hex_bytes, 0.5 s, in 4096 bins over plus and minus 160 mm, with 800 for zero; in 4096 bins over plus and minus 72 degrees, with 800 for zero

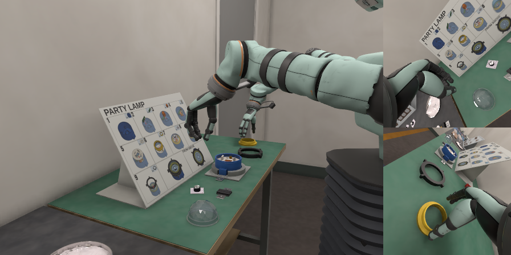R 261 349 1345, 0 100 -1, -67 0 -74, 80, tips 12 -7 104, 18 86 105, 4 85 105. L 23 184 690, 0 100 0, 89 0 -46, 7, tips 12 -29 104, 18 -49 105, 4 -49 106. Camera 401, 0 23 97, 100 1 0

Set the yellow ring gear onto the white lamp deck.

7F87FE95E800800800028800800800800800800800800800801800800800800800E9F800800800800800800800800800
